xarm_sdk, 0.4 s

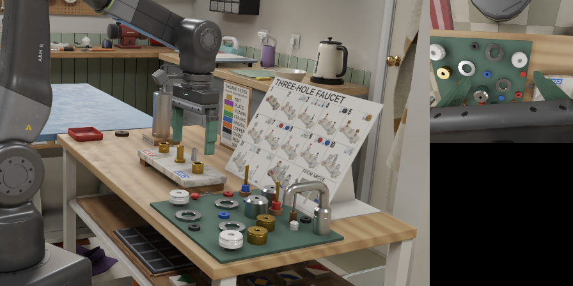R 407 -184 172, -1 0 -100, 34 94 0, 110. Base. Camera -631 -896 495, 82 52 -25, 55 -84 6
arm.set_servo_cartesian([406.9, -183.5, 171.7, 179.9, -0.4, 160.2])
arm.set_gripper_position(850)
base.move(0.0, 0.0, 0.0)

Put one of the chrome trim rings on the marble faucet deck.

arm.set_servo_cartesian([389.7, -194.2, 82.0, 180.0, 0.1, 167.2])
arm.set_gripper_position(572)
base.move(-0.1, -0.1, 0.0)
